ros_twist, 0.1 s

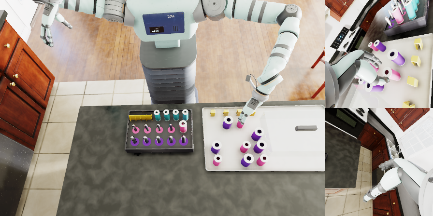R 327 -356 466, 0 0 -100, 83 -56 0, 81, tips 13 -10 103, 18 89 104, 3 90 105. L 496 343 101, 0 0 -100, -80 59 0, 41, tips 12 -13 104, 18 -66 105, 3 -66 105. Base. Camera 952 82 1046, -47 -9 -88, -2 100 -10

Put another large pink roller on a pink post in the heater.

right_twist: {linear: {x: 0.000, y: 0.000, z: 0.000}, angular: {x: 0.00, y: 0.00, z: 0.00}}
right_gripper: {position: 0.081}
right_thumb: {thumb_x: 0.000, thumb_y: 0.000, thumb_z: 0.000}
right_index: {index_x: 0.000, index_y: 0.000, index_z: 0.000}
right_middle: {middle_x: 0.000, middle_y: 0.000, middle_z: 0.000}
left_twist: {linear: {x: 0.000, y: 0.000, z: 0.000}, angular: {x: 0.00, y: 0.00, z: 0.00}}
left_gripper: {position: 0.041}
left_thumb: {thumb_x: 0.000, thumb_y: 0.000, thumb_z: 0.000}
left_index: {index_x: 0.000, index_y: 0.000, index_z: 0.000}
left_middle: {middle_x: 0.000, middle_y: 0.000, middle_z: 0.000}
cmd_vel: {linear: {x: 0.000, y: 0.000}, angular: {z: 0.00}}
